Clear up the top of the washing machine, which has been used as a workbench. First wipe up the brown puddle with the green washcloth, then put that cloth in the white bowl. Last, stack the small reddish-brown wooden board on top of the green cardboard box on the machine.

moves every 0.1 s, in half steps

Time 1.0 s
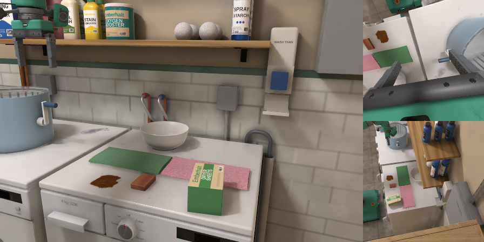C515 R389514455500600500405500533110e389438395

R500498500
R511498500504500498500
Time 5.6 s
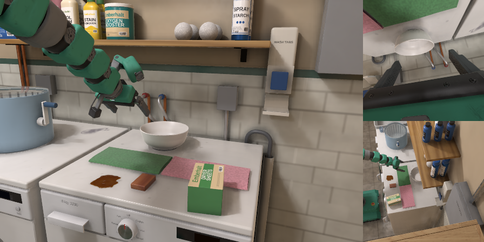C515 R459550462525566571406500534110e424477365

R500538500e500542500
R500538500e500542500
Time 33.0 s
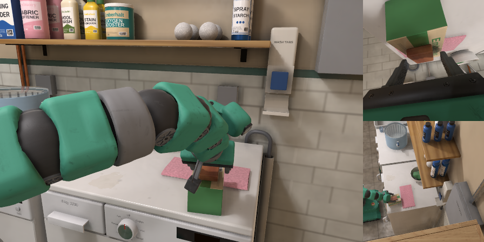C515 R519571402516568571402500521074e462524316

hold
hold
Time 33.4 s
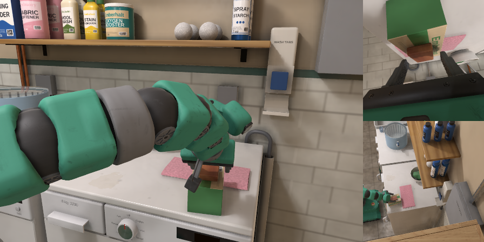C515 R519570401516568571402500521074e461524316

R495452479
R493432466
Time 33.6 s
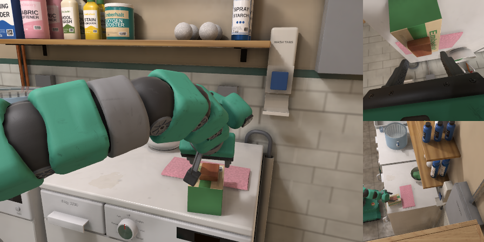C515 R518564399516568571402500521074e460522315

R492418455
R491414448
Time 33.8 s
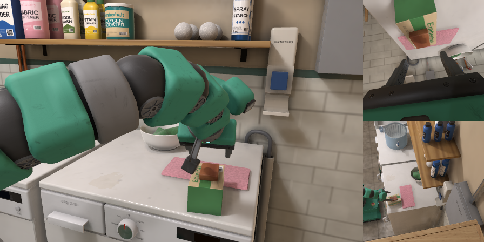C515 R517557395516568571402500521074e457518313

R492424455
R494440465
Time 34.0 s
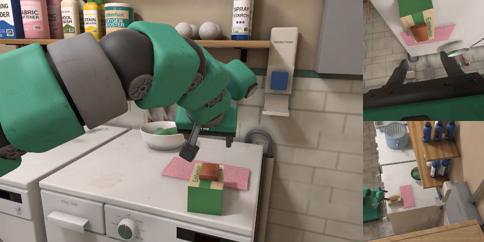C515 R516547389516568572402501521074e455515311

R496466480
hold
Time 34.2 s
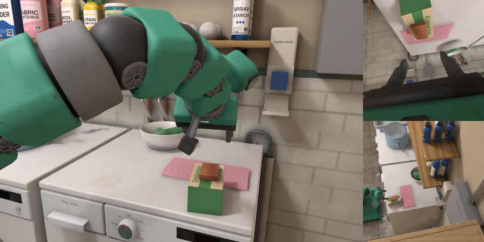C515 R516545387516568571402500521074e454513310

hold
hold
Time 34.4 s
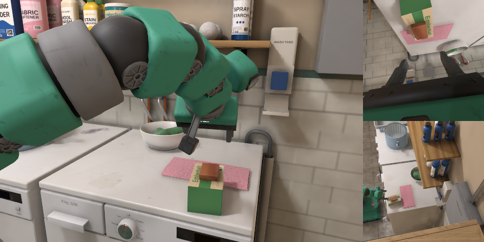C515 R516545387516568571402500521074e454513310

R501496499
hold
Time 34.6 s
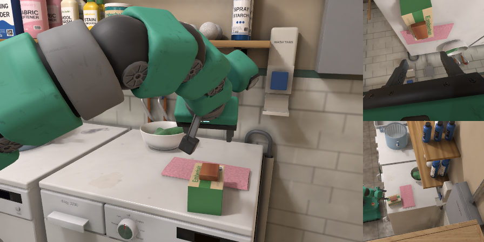C515 R516545387516568571402500521074e454513310

hold
R500496497
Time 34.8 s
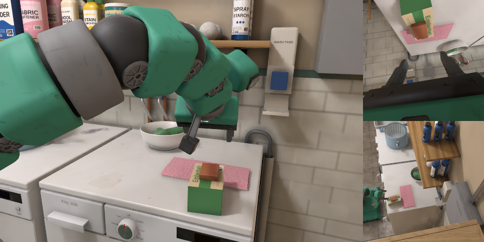C515 R516545387516568571402500521074e454513310

hold
hold
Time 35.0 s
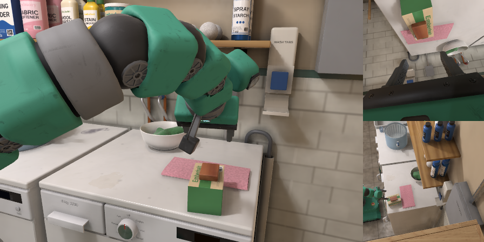C515 R516544387516568571402500521074e454513310

hold
R500498500
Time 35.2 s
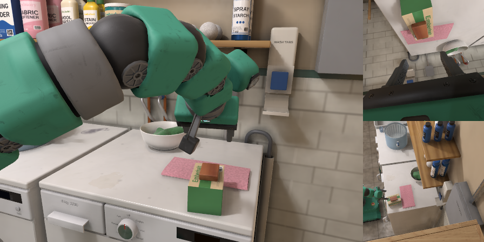C515 R516545387516568571402500521074e454513310

hold
hold
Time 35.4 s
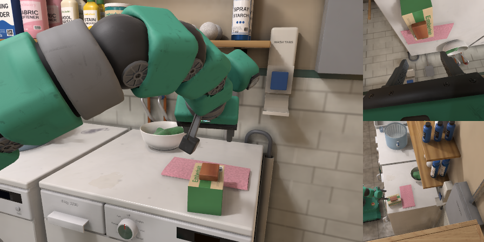C515 R516545387516568571402500521074e454513310

hold
hold
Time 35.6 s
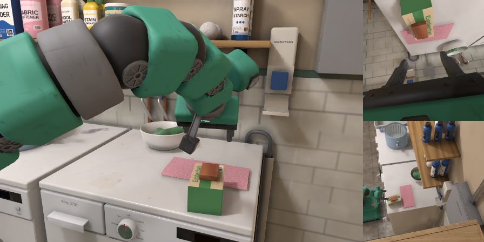C515 R516545387516568571402500521074e454513310

hold
hold
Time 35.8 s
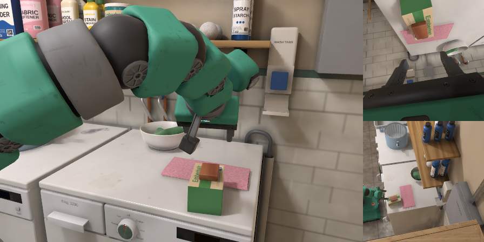C515 R516545387516568571402500521074e454513310

hold
hold
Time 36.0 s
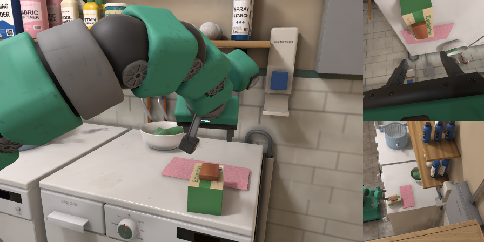C515 R516545387516568571402500521074e454513310

hold
hold
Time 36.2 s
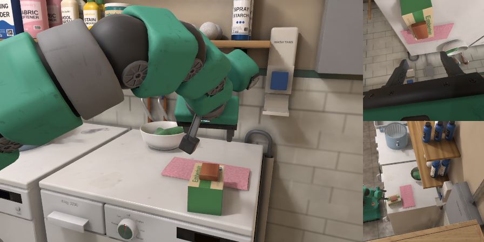C515 R516545387516568571402500521074e454513310

done
